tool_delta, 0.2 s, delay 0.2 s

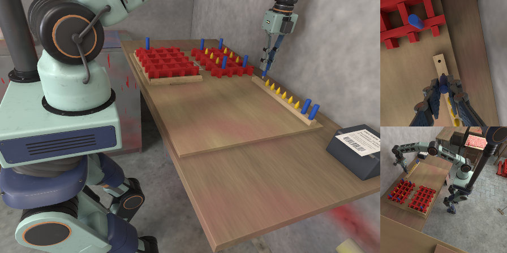R 323 313 859, 1 100 -1, 93 0 37, 15. Base. Camera 1273, 6 59 80, 100 -10 0

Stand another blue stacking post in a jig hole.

R534472442500500500485
